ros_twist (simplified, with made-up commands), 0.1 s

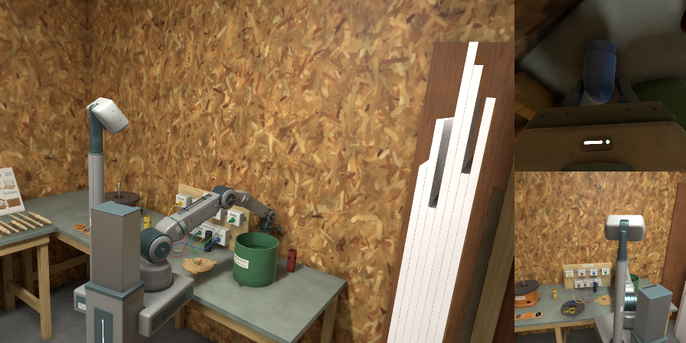R 681 -241 36, -4 3 -100, -64 -77 0, 60. Base. Camera -1053 -821 892, 91 34 -22, 37 -93 8

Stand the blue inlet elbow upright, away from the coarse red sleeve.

twist: {linear: {x: 0.000, y: 0.000, z: 0.000}, angular: {x: 0.00, y: 0.00, z: 0.00}}
gripper: {position: 0.058}
cmd_vel: {linear: {x: 0.000, y: 0.000}, angular: {z: 0.00}}
